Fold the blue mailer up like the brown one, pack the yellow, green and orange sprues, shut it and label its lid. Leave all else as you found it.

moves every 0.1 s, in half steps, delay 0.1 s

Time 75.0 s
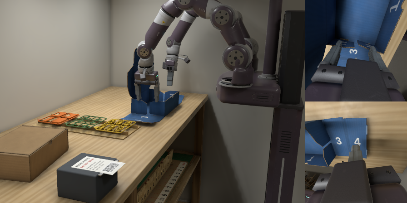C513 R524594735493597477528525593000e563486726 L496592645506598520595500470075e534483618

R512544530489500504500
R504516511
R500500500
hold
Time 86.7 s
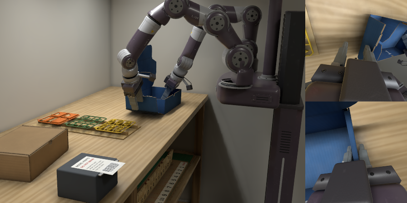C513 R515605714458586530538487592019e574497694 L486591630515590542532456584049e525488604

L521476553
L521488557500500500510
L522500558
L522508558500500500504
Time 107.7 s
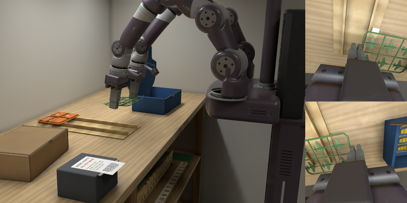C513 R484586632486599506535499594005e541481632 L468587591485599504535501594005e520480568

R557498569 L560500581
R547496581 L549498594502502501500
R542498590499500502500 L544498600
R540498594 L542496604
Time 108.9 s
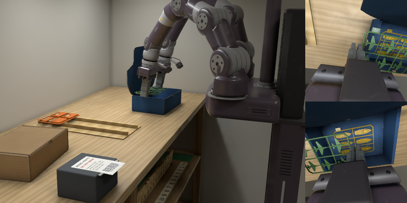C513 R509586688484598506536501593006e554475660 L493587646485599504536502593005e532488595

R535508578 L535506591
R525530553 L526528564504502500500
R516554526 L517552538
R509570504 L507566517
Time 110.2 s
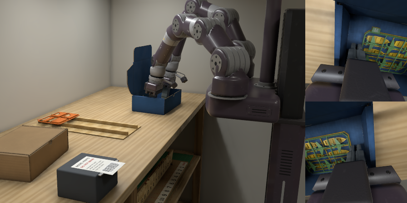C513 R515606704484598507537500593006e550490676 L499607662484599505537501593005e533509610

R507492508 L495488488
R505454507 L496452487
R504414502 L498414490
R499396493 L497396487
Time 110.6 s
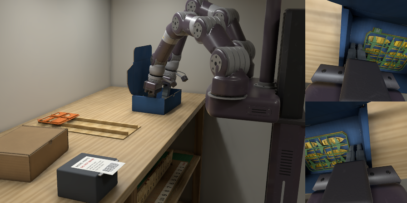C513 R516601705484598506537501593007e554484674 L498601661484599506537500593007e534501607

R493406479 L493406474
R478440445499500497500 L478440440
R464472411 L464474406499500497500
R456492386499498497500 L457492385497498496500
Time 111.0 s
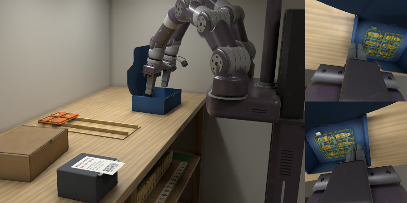C513 R513585698484599506537500593007e556476664 L495586653484598506537500593007e533490598

R455496379499498497500 L456496378497498496500
R458498378497498496500 L459498377497500496500
R457498380 L459498377497500496500
R457498380496498498500 L456498378497498496500
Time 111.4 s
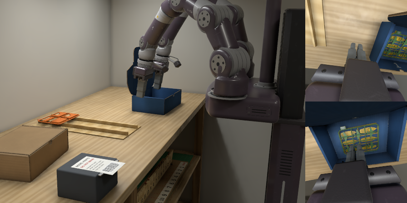C513 R504585674487599506536499593007e551475652 L486585628486599506537500593007e528482584

R455498379497498496500 L456498378497498496500
R455498379 L456498378
R454500381496500498500 L455500379497500496500
R448500389496500498500 L450500386497498496500
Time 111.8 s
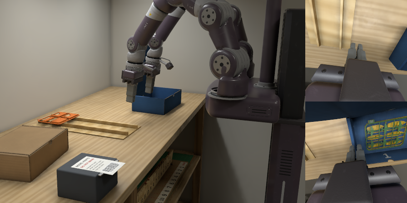C513 R494585650489599505536499593007e545476640 L477585603488599505536499593007e523479572

R438500400 L439498398
R418500423500498509500 L418498423502498510500
R399498447505498521500 L399500447505498521500
R382498468507498526500 L383498466507498526500
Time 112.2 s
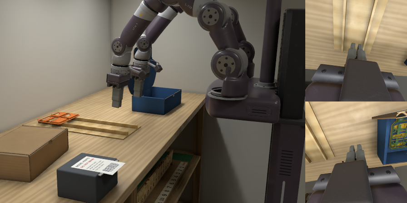C513 R480585632486599506535500594007e538483631 L462585585486599506535499594007e516481563

R371496481508498529500 L372496479508498529500
R366498487509498531500 L367496485508498529500
R366496487509498531500 L366496487510498529500
R366496487510498529500 L367494485509500531500
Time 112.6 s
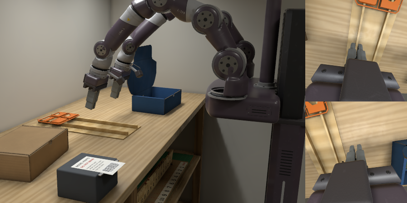C513 R453585628468594512534500594007e528494627 L436585580468594512534500594007e506490560

R374494489510498529500 L376494485510500529500
R419496493 L419496491505498521500
R470496498502498510500 L470496496
L499494502
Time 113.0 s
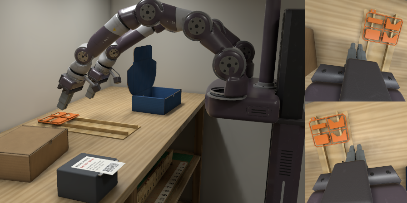C513 R432584626455588516534500594007e521505625 L415585577454587516533500594007e500497558

hold
hold
hold
R477532511503500508500 L474532512503502508500
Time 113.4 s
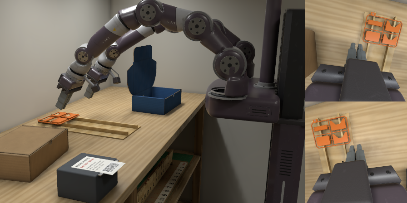C513 R432584626453587516533500594007e522505625 L415584578453587516533501594007e500497558

R454562520505502516500 L454562522505502516500
R446578522507500517500 L447578525507500517500
R453568519505500516500 L454568522505500516500
R469556513 L470554516504500511500
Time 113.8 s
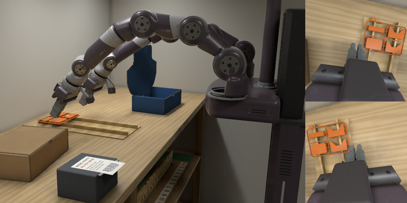C513 R423596629446582519534500594007e516521626 L406597581446582519533500594007e494512559

R481544506 L485542513
R490526497501500503500 L496524513
R495508488 L503508517
R497498483 L506498519
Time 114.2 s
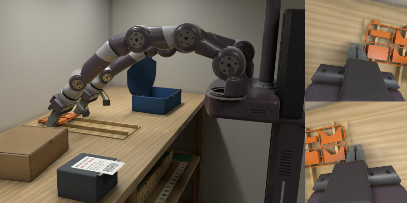C513 R419604630444580520534500594007e515531625 L402604584443580520533500594007e492519561

R499498484 L510498516
R500498491 L508498511
hold
R501498494
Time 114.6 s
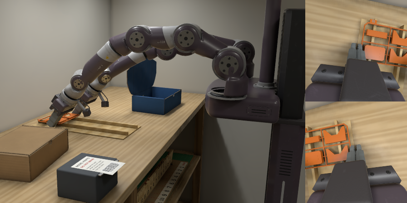C513 R418604628444580521534499594006e515533624 L403604586443580519533501594005e492519562

hold
R501496494 L505498507
R501490494 L505492507
R501478494 L505480507
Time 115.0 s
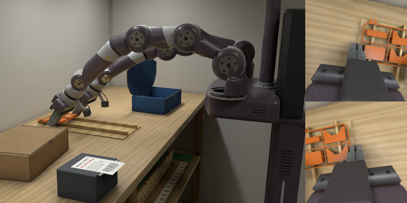C513 R418604628444580521534499594006e515532624 L403604586443580519533501594005e492518562

R501454494 L505454507
R501430494 L504432509
R508416497 L510418512
R516412504 L520416519
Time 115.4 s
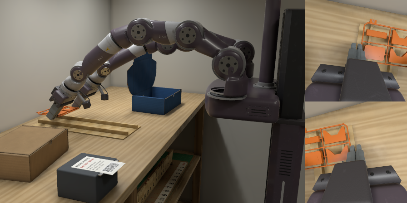C513 R418592628444580521534499594006e516523625 L403592586443580519533501594005e495510562

R534416517 L538418532
R553422529 L557426542501502498500
R575440524495500493500 L577444538499502493500
R590460511492500485500 L594462527496502485500
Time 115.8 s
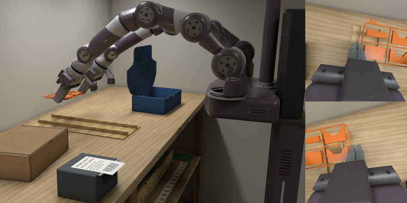C513 R428578634445581521534500594005e523502628 L413578592444581519533501594005e503495564

R604482498491500478500 L606482511494502477500
R611494488488500474500 L614494501492502471500
R614498483487500471500 L618500496490502471500
R615500484487500471500 L620502497491502469500
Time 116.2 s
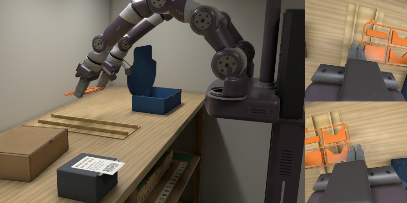C513 R450576633459590515535500594005e533488630 L435576591458590514534501594005e513484564

R615500484487500471500 L621502495491502469500
R617500485488500470500 L620502497489502468500
R613498489488502470500 L616500500489502468500
R607498500487502471500 L609498510491502469500
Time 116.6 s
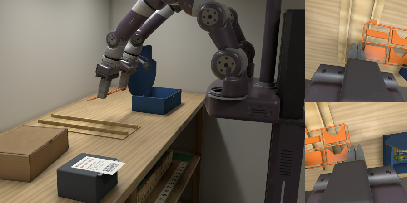C513 R474576631479597509535499594005e541479631 L458577590478597507535501594005e521478565

R594498518490500479500 L598498528494500477500
R581498540493500487500 L584498551496500485500
R566496564 L571498573
R557498579 L560498590
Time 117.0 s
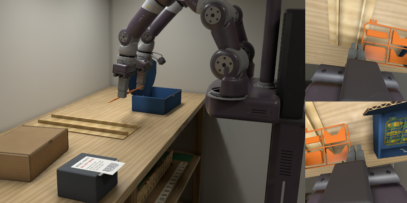C513 R491577640489599504535500594006e549474636 L475577598488599503535501594005e527475569

R549498589 L553498600503502499500
R548498591500502500500 L549498603
R548498591 L549498603
R548498591 L549498603504500502500
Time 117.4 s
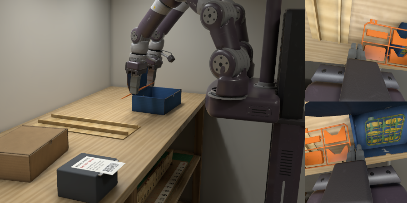C513 R501577659488599504536500593006e555471645 L485577618489599502536502593005e531477579

R548496593 L549496603
R548498593499502502500 L549496603
R548498591 L549496603506502501500
R548498591 L549498603
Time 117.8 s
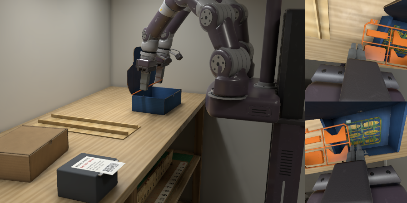C513 R510577679487599504536501593006e560470654 L494577638488599502536502593005e534481590

R548498591 L549496603
R546502588 L547500599
R538518568 L538516581504502502500
R527540545 L528536556
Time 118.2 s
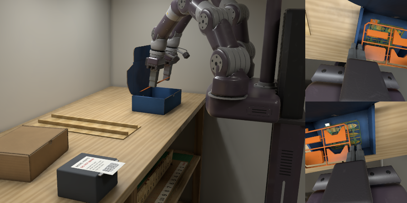C513 R518577696487599504536501593006e563471661 L502578655488599503536502593005e537487598

R515562519500500500500 L516558530506500501500
R506574501 L507572513
R504580493 L504578506
R504578491 L503576504
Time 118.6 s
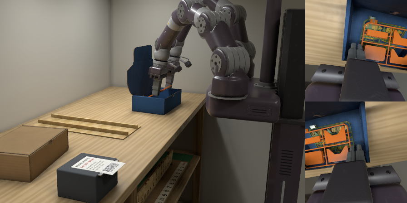C513 R520592701487599505537501593006e558480670 L505593660487599503536502593005e537497606

R504564493500500500500 L503562504
R504548491 L503544504
R503526490 L504524504
hold
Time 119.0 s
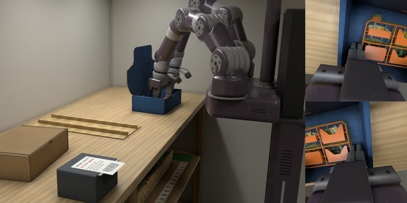C513 R521602702486599505537500593006e554486674 L505603660487599504536501593005e536503609

hold
hold
R504502500 L498498495
R509502509 L496498487
R507500508 L496500487
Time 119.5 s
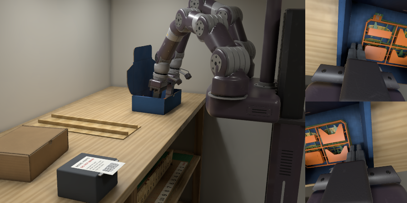C513 R521603702487599505537500593007e554487675 L505603660486599505537501593007e535503608

L499498493
hold
hold
hold
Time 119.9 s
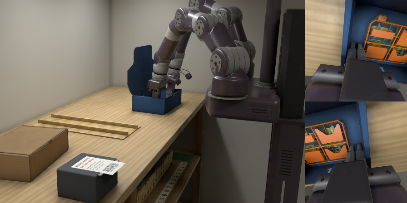C513 R522603703487599504536501593007e554487675 L504603659487599505537500593007e535502608

hold
R502496496 L502498496
R503494495 L503496495
hold
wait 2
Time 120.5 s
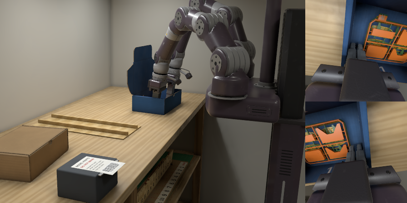C513 R522603703487599505536501593007e554486675 L504603658487599505537500593007e535502607

hold
R501490498e496490504 L501490498e499494502
R501476498e496476504 L501476498e499480502
R501460498e496462503 L501460498e499462502
R501448498e500452500 L502448496e499452502
